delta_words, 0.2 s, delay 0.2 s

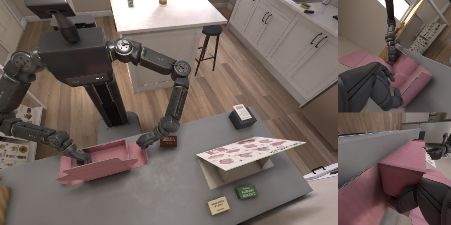R -381 845 180, 9 63 -78, 98 9 18, 0, tips 14 36 101, 18 48 104, 3 49 104, -10 47 102, -23 49 92. L -80 774 291, -19 95 -25, 94 24 23, 11, tips 14 -23 91, 14 -56 92, 5 -37 62, -8 -34 55, -18 -33 50. Base. Camera 1689, 6 84 55, 100 -7 0

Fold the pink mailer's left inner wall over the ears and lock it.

R left 1 down 6 near 2 tipnear 3 tipright 1t501510496i500494498m500499500r500498499l500501500 L right 7 down 5 away 3 tipleft 2 open 1t500500500i500500500m500500500r500500499l499500499 B500500500
